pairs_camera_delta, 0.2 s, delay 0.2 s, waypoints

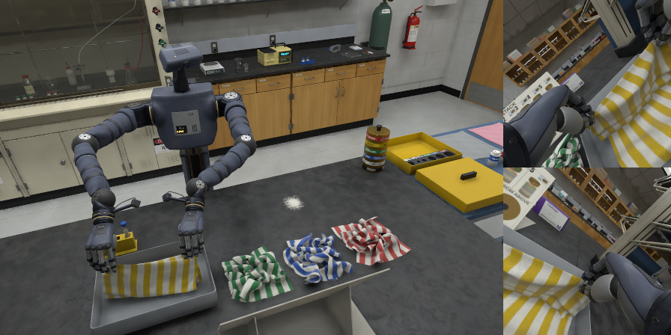R -428 307 992, 13 98 13, 17 11 -98, 0, tips 17 38 125, 23 51 126, 3 52 125, -13 47 122, -28 49 109. L -206 279 1049, 3 99 13, 6 -13 99, 0, tips 16 -40 125, 22 -53 126, 4 -51 125, -13 -47 122, -28 -49 110. Base. Camera 899, -5 -85 -52

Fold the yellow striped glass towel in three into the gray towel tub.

R: position x=-1 y=+0 z=+2 rotation rx=+0.2 ry=-0.1 rz=+0.1 thumb thumb_x=+1 thumb_y=+23 thumb_z=-10 index index_x=-3 index_y=-13 index_z=-5 middle middle_x=+1 middle_y=-7 middle_z=-2 ring ring_x=+0 ring_y=+1 ring_z=+0 little little_x=+0 little_y=+0 little_z=+0 | L: position x=+0 y=+0 z=+2 rotation rx=+0.0 ry=+0.1 rz=+0.0 thumb thumb_x=+1 thumb_y=-23 thumb_z=-10 index index_x=-2 index_y=+14 index_z=-5 middle middle_x=+1 middle_y=+5 middle_z=-3 ring ring_x=+0 ring_y=+1 ring_z=+0 little little_x=+0 little_y=+0 little_z=+0 | base forward=+0 left=+0 turn_left=-0.1
